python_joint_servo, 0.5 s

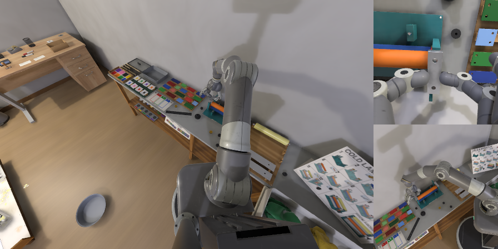R joints 15 58 8 66 -26 66 -70, 747 -124 135, 0 1 -100, 69 72 1, 14, tips 0 -22 159, 30 95 176, 0 16 160, -30 99 175. Torso joints 846. Base. Camera 9 151 896, 54 -4 -84, -8 -100 0
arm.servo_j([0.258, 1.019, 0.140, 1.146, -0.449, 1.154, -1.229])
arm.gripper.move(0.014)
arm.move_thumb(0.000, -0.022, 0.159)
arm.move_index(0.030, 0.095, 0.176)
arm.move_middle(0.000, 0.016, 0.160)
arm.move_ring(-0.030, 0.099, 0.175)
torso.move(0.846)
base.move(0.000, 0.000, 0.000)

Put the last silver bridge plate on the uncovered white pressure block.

arm.servo_j([0.241, 1.040, 0.126, 1.117, -0.467, 1.182, -1.227])
arm.gripper.move(0.000)
arm.move_thumb(0.000, -0.015, 0.155)
arm.move_middle(0.000, 0.005, 0.155)
arm.move_ring(-0.030, 0.098, 0.175)
